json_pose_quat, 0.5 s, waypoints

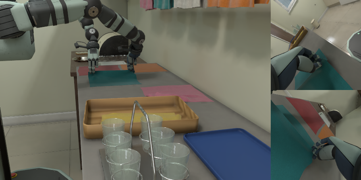R 587 44 50, 0 -1 -100, 8 100 -1, 0, tips 14 47 99, 21 53 104, 4 31 99, -8 36 47. L 388 61 52, 0 -1 -100, 9 100 -1, 0, tips 14 -34 103, 20 -44 104, 5 -37 104, -8 -36 47. Base. Camera 239 -1210 342, 27 92 -29, 96 -28 0
{"right": {"position": [0.587, 0.044, 0.050], "rotation": [0.001, -0.040, -0.999, 0.004], "gripper": 0.000, "thumb": [0.014, 0.047, 0.099], "index": [0.021, 0.053, 0.104], "middle": [0.004, 0.031, 0.099], "ring": [-0.008, 0.036, 0.047]}, "left": {"position": [0.388, 0.061, 0.052], "rotation": [0.003, 0.044, 0.999, -0.006], "gripper": 0.000, "thumb": [0.014, -0.034, 0.103], "index": [0.020, -0.044, 0.104], "middle": [0.005, -0.037, 0.104], "ring": [-0.008, -0.036, 0.047]}, "base": [0.000, 0.000, 0.000]}

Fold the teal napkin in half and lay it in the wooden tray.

{"right": {"position": [0.588, 0.045, 0.106], "rotation": [0.004, -0.048, -0.999, 0.003], "thumb": [0.016, 0.061, 0.090], "index": [0.018, 0.042, 0.100], "middle": [0.004, 0.028, 0.097], "ring": [-0.008, 0.035, 0.047]}, "left": {"position": [0.388, 0.061, 0.108], "rotation": [-0.003, 0.041, 0.999, -0.002], "thumb": [0.017, -0.060, 0.089], "index": [0.017, -0.032, 0.099], "middle": [0.003, -0.026, 0.095]}}
